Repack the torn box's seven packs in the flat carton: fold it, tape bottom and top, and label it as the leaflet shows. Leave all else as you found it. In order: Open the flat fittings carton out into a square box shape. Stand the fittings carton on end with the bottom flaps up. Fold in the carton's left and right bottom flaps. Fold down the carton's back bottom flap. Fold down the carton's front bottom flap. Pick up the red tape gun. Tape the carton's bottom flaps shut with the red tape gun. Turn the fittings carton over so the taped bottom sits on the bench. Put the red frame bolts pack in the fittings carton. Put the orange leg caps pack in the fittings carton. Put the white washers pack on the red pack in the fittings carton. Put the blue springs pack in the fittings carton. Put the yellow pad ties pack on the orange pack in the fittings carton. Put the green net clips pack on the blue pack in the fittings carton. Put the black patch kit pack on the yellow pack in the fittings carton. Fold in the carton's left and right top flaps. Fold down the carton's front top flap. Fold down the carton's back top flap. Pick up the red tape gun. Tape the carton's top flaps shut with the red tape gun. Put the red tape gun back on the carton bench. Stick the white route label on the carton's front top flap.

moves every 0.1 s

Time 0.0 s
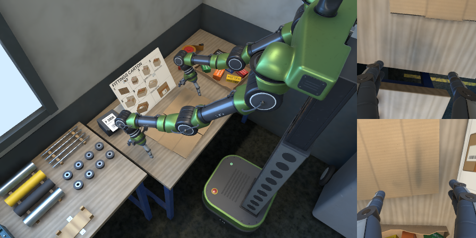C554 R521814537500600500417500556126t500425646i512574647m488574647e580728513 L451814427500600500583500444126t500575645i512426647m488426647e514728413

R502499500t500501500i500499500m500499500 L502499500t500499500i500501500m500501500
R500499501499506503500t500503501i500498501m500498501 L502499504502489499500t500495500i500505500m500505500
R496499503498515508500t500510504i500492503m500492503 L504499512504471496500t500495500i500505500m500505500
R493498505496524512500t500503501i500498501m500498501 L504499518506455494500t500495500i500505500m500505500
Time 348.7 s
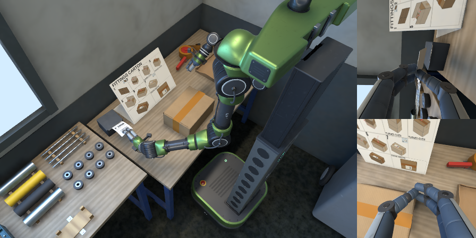C554 R518777544453587518535500594000t500496645i512505646m488504646e615750498 L430805448430507571505600495000t500506644i512493646m488493646e549751412

R502503492500496500500 L519493512501509500500
R502508484500492500500 L538486526501518500500
R502512477499489499500 L554481537500526500500
R502514475499487499500 L560479542500529501500
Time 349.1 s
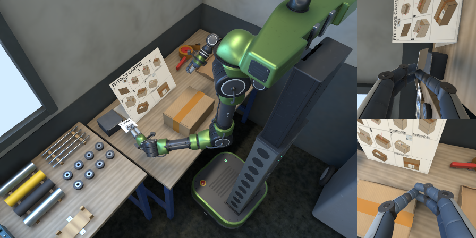C554 R518778540453587515529500596000t500496645i512505646m488504646e616750497 L439802454440507580505600495000t500506644i512493646m488493646e552751412

R502514474499487499500 L562480543500531501500t500494498m500507497
R502514475500487499500 L562481543501532501500
R501514475500487499500 L562483543501534500500
R501513475500488499500 L562484543501535500500
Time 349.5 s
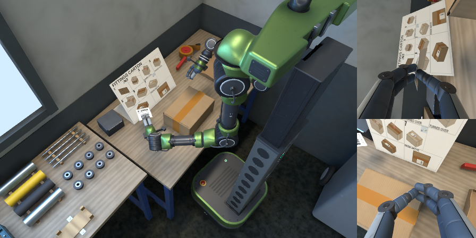C554 R519783533452587509517500599000t500496645i512505646m488504646e617750496 L456797466465507593502600493000t500506645i512493646m488493646e558750411

R501513475500488499500 L563486543500536500500
R501512476500488499500 L563488544500537500500
R501511479500489499500 L564491544500538500500
R501509483499491500500 L564494544500540500500
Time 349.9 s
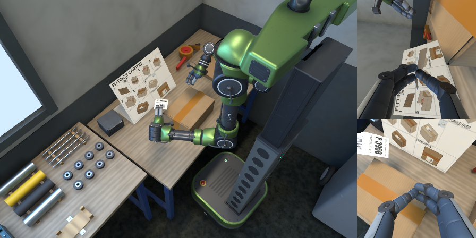C554 R519787525453588502503499600000t500496645i512505646m488504646e617751495 L479793482507507599500600493000t500506645i512493646m488493646e556751410

R501507486499493500500m500499499 L563496543500541500500
R501506488499494500500 L560498541500540500500
R501505490500495499500 L550499534500533500500
R501504491500496499500 L538500525500525500500
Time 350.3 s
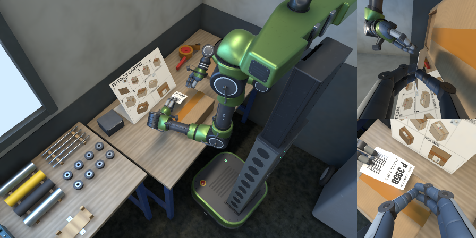C554 R519789521453588498496500600000t500496644i512505646m488504646e617751494 L496792494543507590497600494000t500506645i512493646m488493646e549751411

L523500515500515500500
R501501496
hold
hold
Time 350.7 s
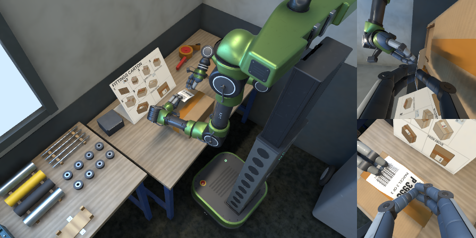C554 R519790519454588497493500600000t500496644i512505646m488504646e617751494 L504792499558507581496600494000t500506645i512493646m488493646e545751413

L501499500
hold
Rm500498499 L501504501500500501500
L501511502498499502500
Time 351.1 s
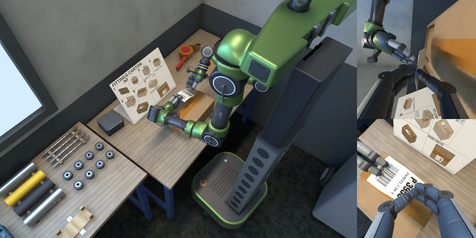C554 R519790519454588497493500600000t500496644i512505646m488504646e617751494 L504793499558507581496600494000t500506645i512493646m488493646e545751413

L501518502493499506500
Rm500497499 L500520500485499511500
R500503497 L499519497478500516500
R496510492 L498517496473500519500
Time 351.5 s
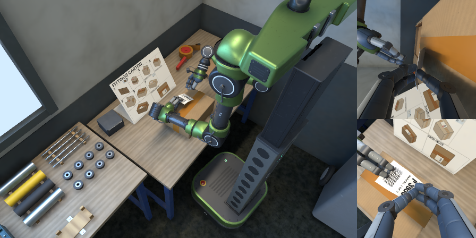C554 R519790519454588497493500600000t500496644i512505646m488504646e617751494 L504798499556522580487598482000t500506645i512493646m488493646e546751412

R492520485 L498515496472500520500
R488529479 L498514497472500520500
R487532479 L499510498478500517500
R489531483 L499506498486500511500
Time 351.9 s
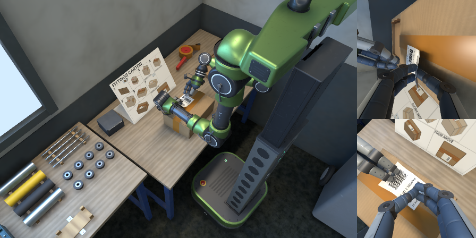C554 R515799513454589497493500600000t500496644i512505646m488504646e617751494 L503804498547558566467582453000t500506645i512493646m488493646e547751412

R493526490
R497522495m500498499
R500516498
hold
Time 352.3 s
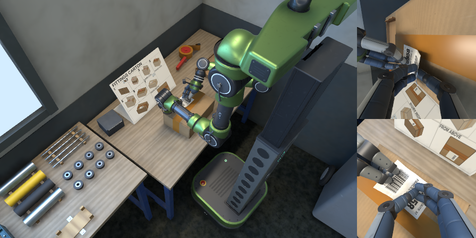C554 R513805512453588497493500600000t500496644i512505646m488503645e616750494 L503805498546561565464579450000t500506645i512493646m488493646e547751412

Rm500499500
R501505498500500500500m500499501
hold
hold
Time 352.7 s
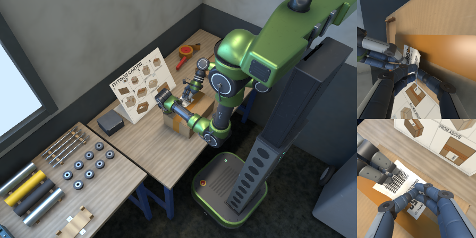C554 R513806512453588497493500600000t500496645i512505646m488503645e616750494 L503805498546561564464579450000t500506645i512493646m488493646e547751412

Rm500500501 L500498500t500496498i500504499m500506497
L500496499t500499499i500501499m500502499
L500495499t500501500i500499500m500499500
Rt500501499 L499495497t500502500i500498500m500497500
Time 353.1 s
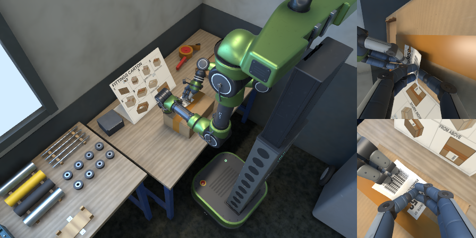C554 R513806512453588497493500600000t500496645i512505646m488503645e616750494 L503804498546561564464579450000t500508645i512492646m488492646e547751412

L498496496t500503500i500496500m500496500
L496497494t500504500i500495500m500495500
L495497493t500507499i500495500m500495500
L495498492t500507499
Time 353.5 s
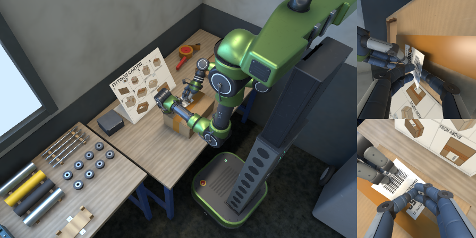C554 R513806511453588497493500600000t500494644i512504646m488500644e616750494 L502804497546561564464579450010t500514646i512487646m488487646e547751412

Rm500503502 L495498492t500506499i500497500
L496498493
Rt500502499 Li500499501
hold
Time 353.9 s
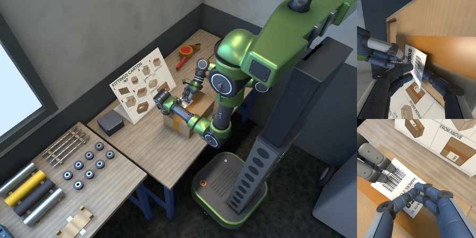C554 R513806511453588497493500600000t500494645i512504646m488500644e616750494 L501803495546561565465579450016t500519645i512485646m488486646e547751412

R503504500m500504502
Rt500502499 Lt500499500
Rt500501499
Rm500505502 Lt500498500
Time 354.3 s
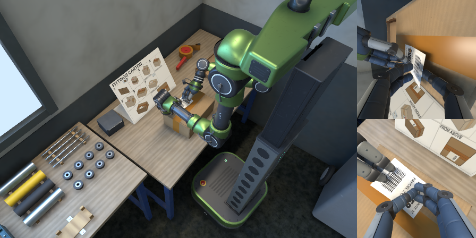C554 R513806511453588497493500600000t500494644i512504646m488500644e616750494 L501803495546561565465579450016t500518645i512485647m488486646e547751412

R503501500 L496498495
R503495500 L493498490
R500491496 L487494482
R494490490 L482488475t500499500
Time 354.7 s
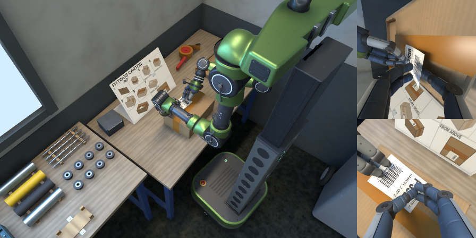C554 R513805511453588497493500600000t500494644i512504646m488504645e616751494 L499803493546561565464579450014t500517645i512485647m488486646e547751411

R488492483 L479479470t500499500
R485498479t500501500 L478469468
R487503481 L478459468
R492507487m500500501 L479452471
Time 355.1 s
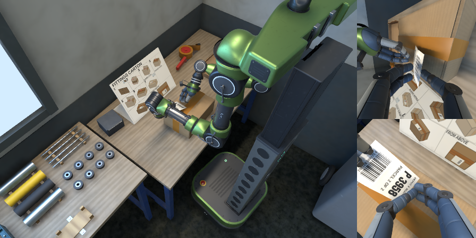C554 R509804505453588497493500600000t500494644i512504646m488505645e614750493 L491793482545561565464579450013t500516645i512485647m488486646e547751412

R497508494t500501500 L484457477
R500507498m500499500 L491471485
R501501499
R502496499t500502500
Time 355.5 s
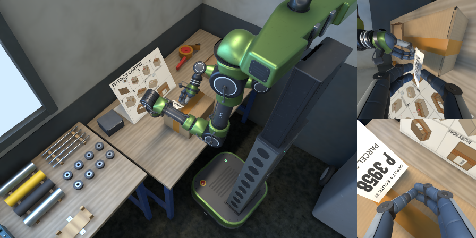C554 R508805504453588497493500600000t500494644i512504646m488504646e614750494 L488784477546561565464579450013t500516645i512485647m488486646e545751413

R499493495m500499500
R493491488 L500499500t500501500
R488494482
R485498478
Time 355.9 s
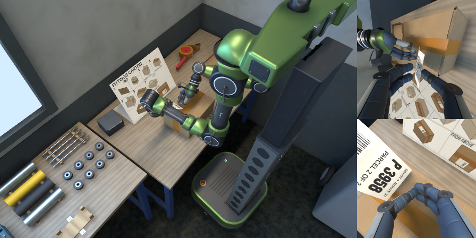C554 R506804501453588497493500600000t500495645i512505646m488505646e613750493 L488784477546561564464579450014t500516645i512485647m488486646e545751413

R486503480t500502499
R491507486
R496508493m500498499
R500507498
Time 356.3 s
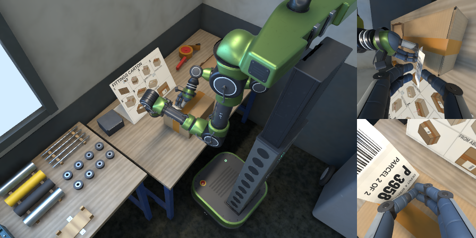C554 R502805497453588497493500600000t500495644i512505646m488504646e611750493 L488784477546561564464579450014t500517646i512485647m488486646e545751413

R501500499 Lt500499500
R502493499m500498500
R505480504
R511464513
